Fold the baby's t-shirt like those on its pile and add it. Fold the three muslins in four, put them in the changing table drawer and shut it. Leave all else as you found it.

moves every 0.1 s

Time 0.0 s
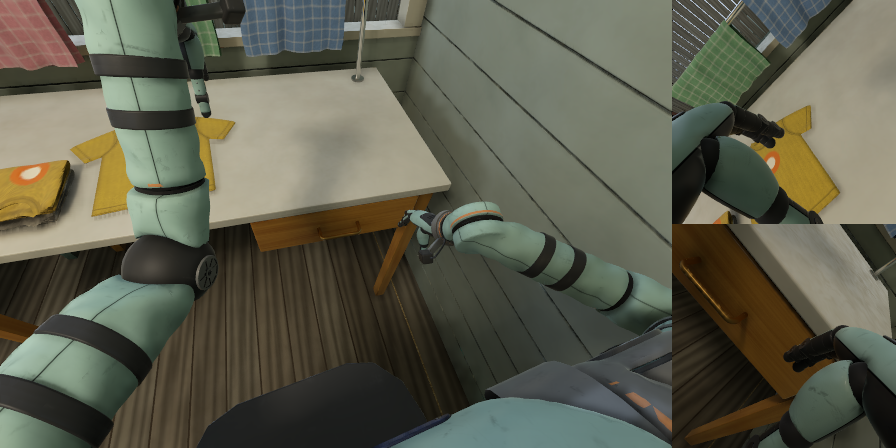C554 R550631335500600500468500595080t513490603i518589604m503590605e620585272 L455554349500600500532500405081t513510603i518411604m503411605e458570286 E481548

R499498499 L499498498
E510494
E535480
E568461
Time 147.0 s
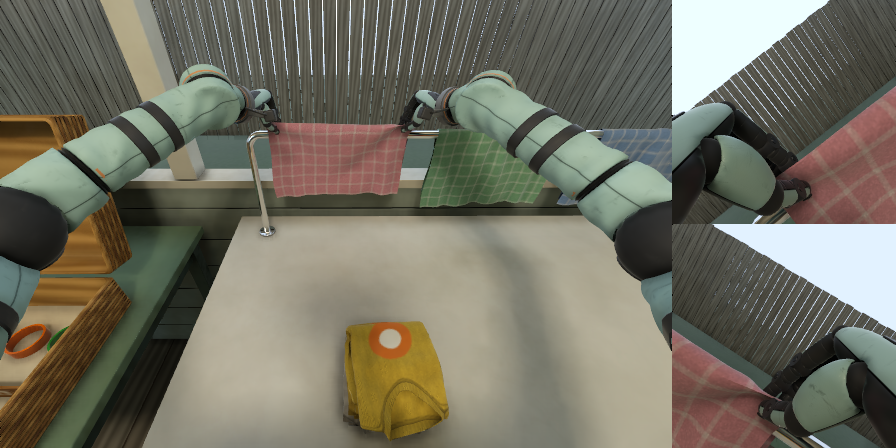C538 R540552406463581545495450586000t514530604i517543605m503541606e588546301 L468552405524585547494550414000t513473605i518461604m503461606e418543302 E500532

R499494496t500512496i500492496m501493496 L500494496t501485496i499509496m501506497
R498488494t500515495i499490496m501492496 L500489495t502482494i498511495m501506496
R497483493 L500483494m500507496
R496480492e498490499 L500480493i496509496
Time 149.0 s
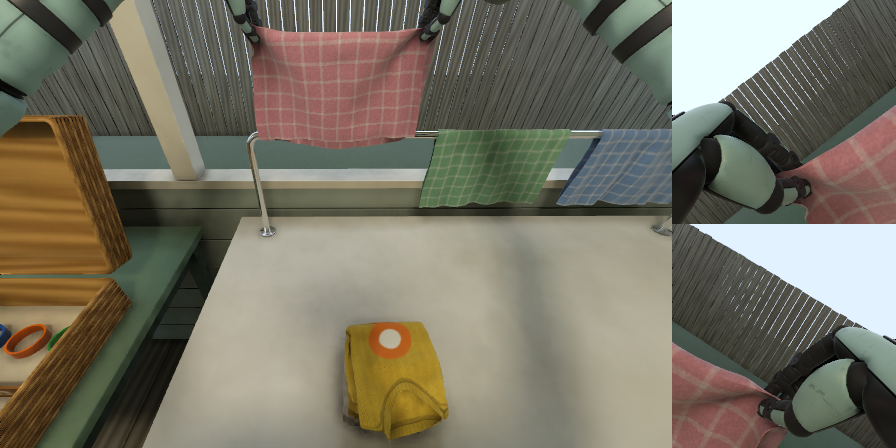C538 R538507387463581545495450586000t514530604i517543605m503541607e589523295 L468507387524585547494550414000t513472605i519462604m503463605e418521297 E500532

R500495480 L500495480e488495493
R500501477e516500492 L500502477
R499506475e519503490 L500506475
R500508474e519504490 L500507474
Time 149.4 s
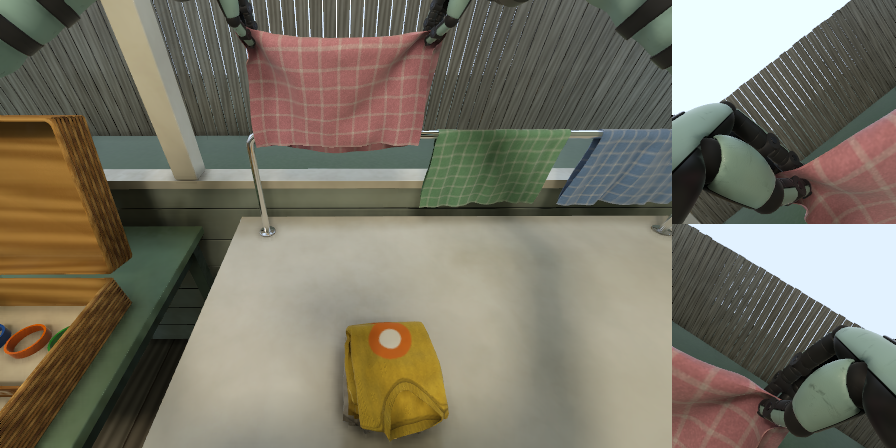C538 R537507379463581545495450586000t514530604i517543605m503541607e597523291 L469508379524584548494550414000t513472605i519462604m503463605e410520293 E500532

R500510476e518504489 L500510475
R500511479 L499511479
R500512482499499500500 L499512482
R500514483 L500514484
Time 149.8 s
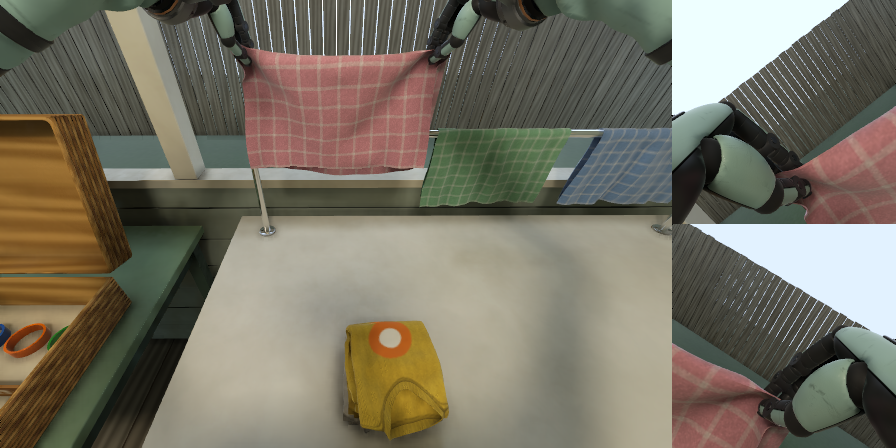C538 R537513369463581545494450586000t514530604i517543605m503541607e605524286 L469514369524584548494550414000t513472605i519462604m503463605e403521289 E500532

R500516484 L500517484
R500518485 L500518485
R499520486 L500519486
R499522487 L500521487
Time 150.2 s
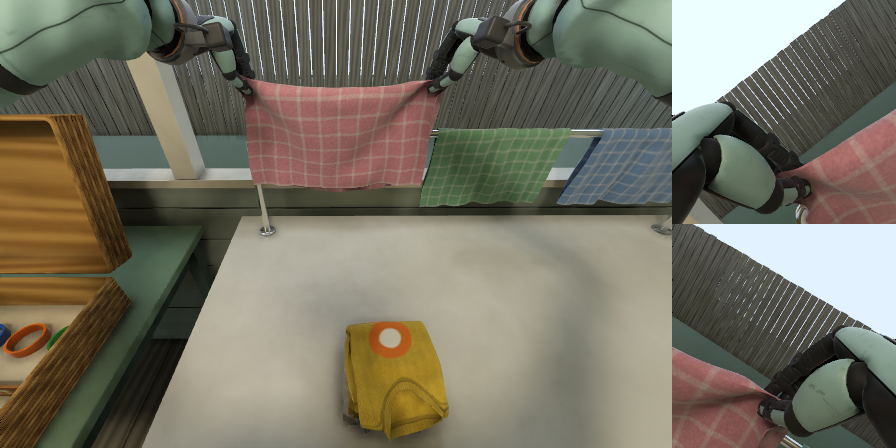C538 R537521364463581545494450586000t514530604i517543605m503541607e610527283 L469521364524585548494550414000t513472605i519462604m503463605e397524286 E500532

R500522489 L499522490
R500521492 L500521492
R500517494 L500518494
R500512495 L500513496
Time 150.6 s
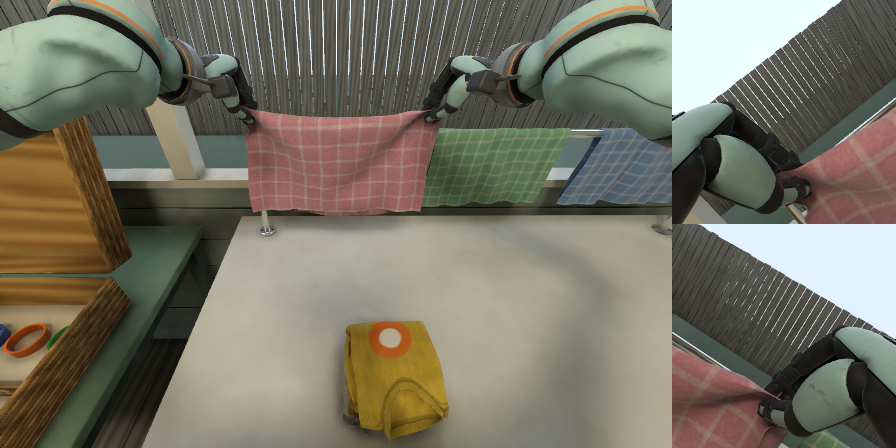C538 R537531360463581545494450586000t514530604i517543605m503541607e614531281 L468532361524585547494550414000t513472605i519462604m503463605e394528285 E500532

R500506497 L500506497
hold
hold
hold
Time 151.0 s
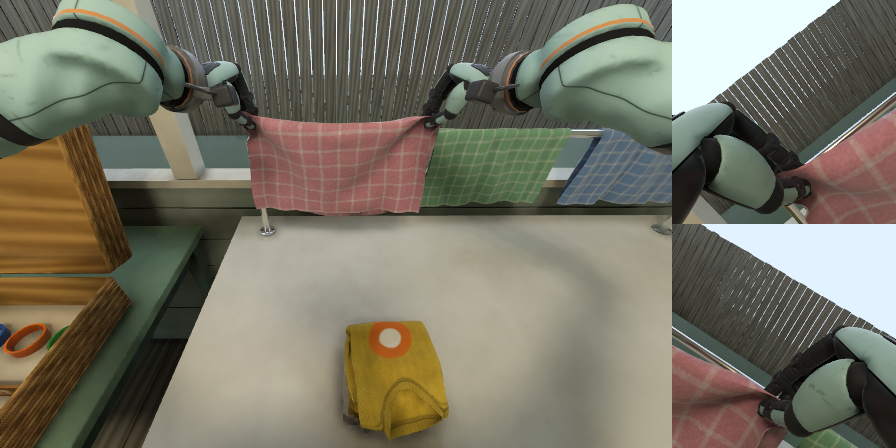C538 R537533360463582544494450587000t514530604i517543605m503541607e614532280 L468533360524585547494550414000t513472605i519462604m503463605e393529285 E500532

hold
hold
R500498500 L500498499
hold
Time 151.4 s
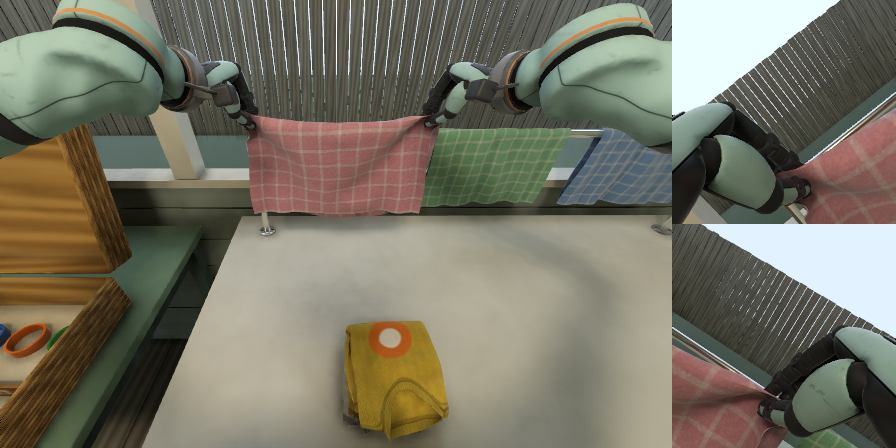C538 R537533360463582544494450587000t514530604i517543605m503541607e614532280 L468533360524585547494550414000t513472605i519462604m503463605e393529285 E500532

hold
hold
hold
hold
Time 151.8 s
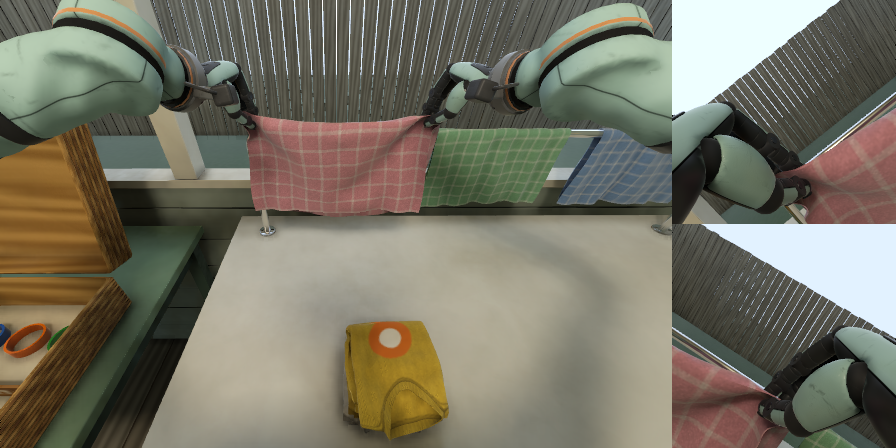C538 R537533360463582544494450587000t514530604i517543605m503541607e614532281 L468533360524585547494550414000t513472605i519462604m503463605e393529285 E500532

hold
hold
hold
hold
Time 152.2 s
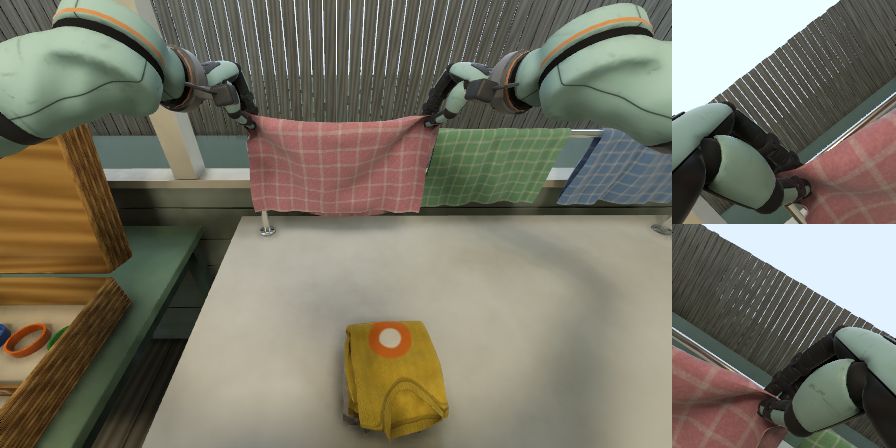C538 R537533360463582544494450587000t514530604i517543605m503541607e614532280 L468533360524585547494550414000t513472605i519462604m503463605e393529285 E500532

hold
hold
hold
B500500496
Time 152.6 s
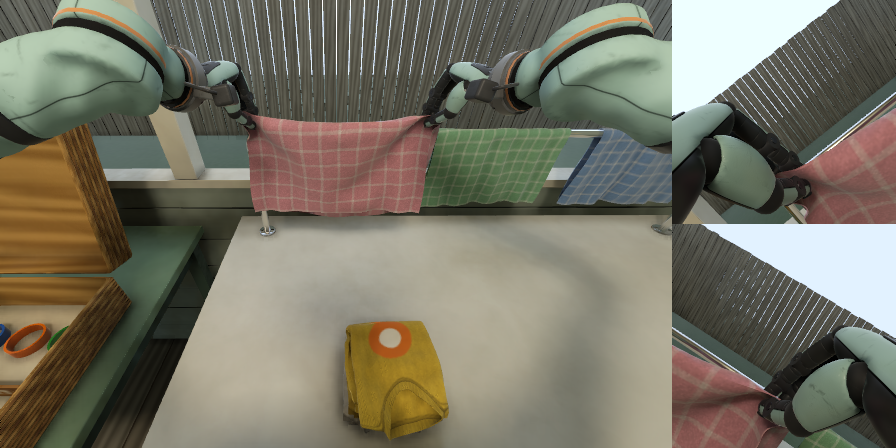C538 R537533360463582544494450587000t514530604i517543605m503541607e614532281 L468533360524585547494550414000t513472605i519462604m503463605e393529285 E500532

B500499487
L500499499 B500497477
B500496468
B499495459
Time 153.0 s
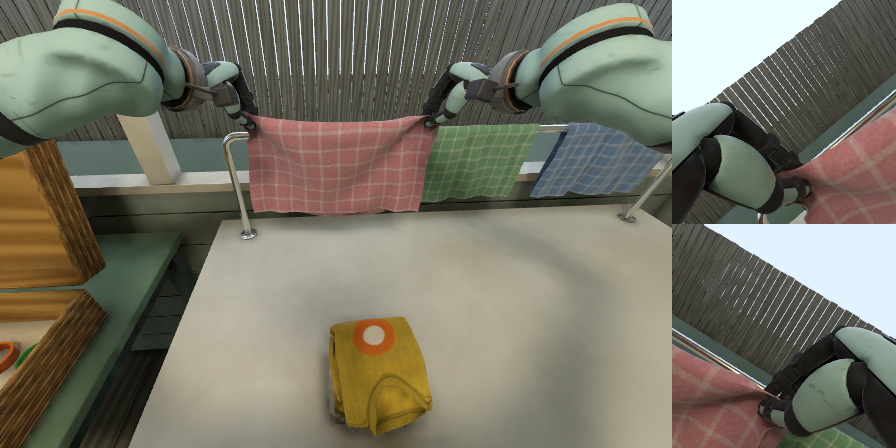C538 R538533360463582544494450587000t514530604i517543605m503541607e615532280 L468533361524585547494550414000t513472605i519462604m503463605e394529285 E500532

B499494450
B499493443
B499493437
B499492431
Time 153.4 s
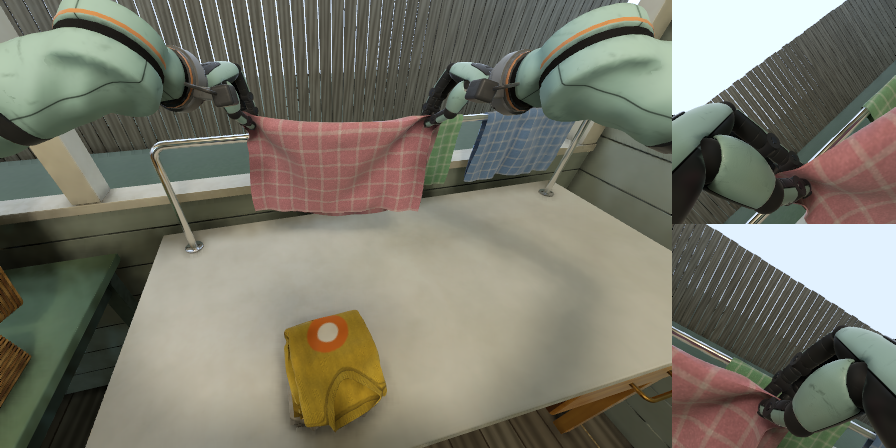C539 R537533360463582544494450587000t514530604i517543605m503541607e614532280 L468533360524585547494550414000t513472605i519462604m503464605e393529285 E500532

B499491427
B499491424
B499491421
B499491420
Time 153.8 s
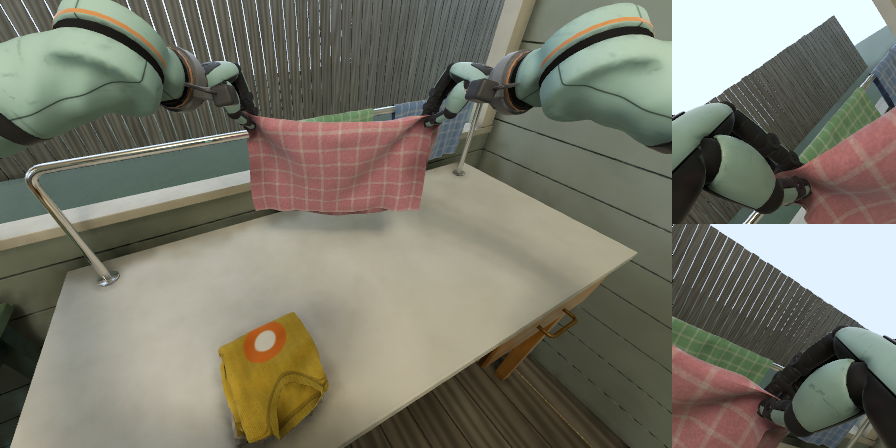C539 R537533360463582544494450587000t514530604i517543605m503541607e614532280 L468533360524585547494550414000t513472605i519462604m503464605e393529285 E500532

B498491421
B498491423
B499491426
B499492431
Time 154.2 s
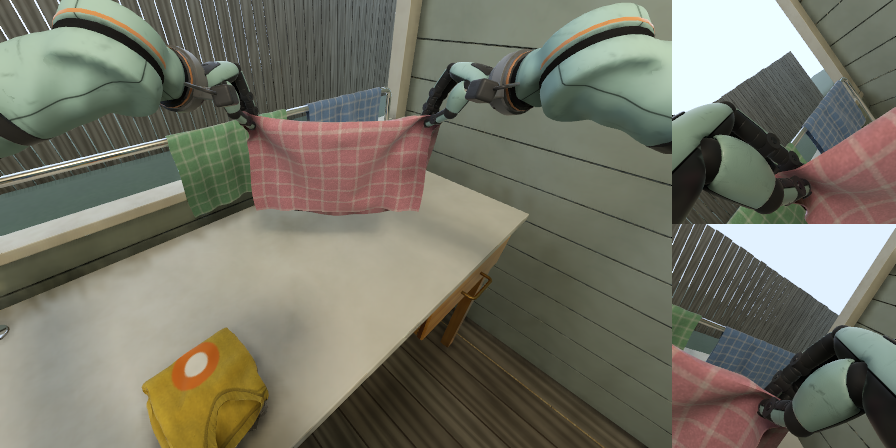C538 R537533360463581544494450586000t514530604i517543605m503541607e612532284 L468533360524585547494550414000t513472605i519462604m503464605e391529282 E500532

B499493436
B499493442
B499494448
B499495457
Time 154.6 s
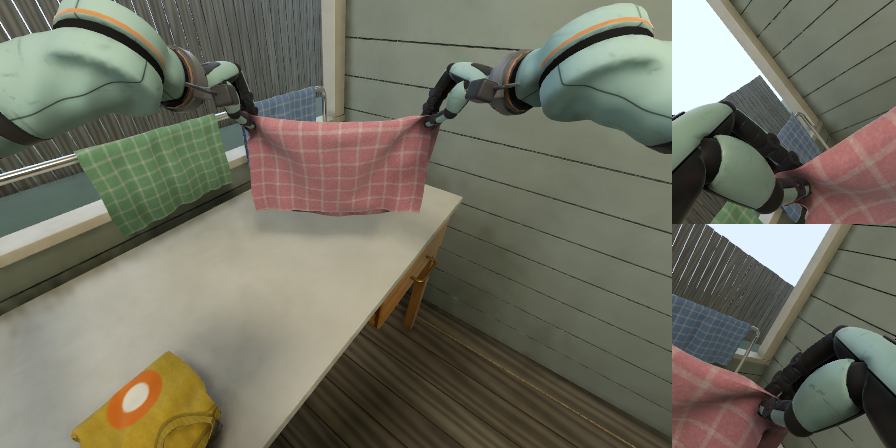C539 R537533360463581544494450587000t514530604i517543605m503541607e612532282 L468533360524585547494550414000t513472605i519462604m503464605e392529283 E500532

B500496466
B500497476
B500499486
B500500494
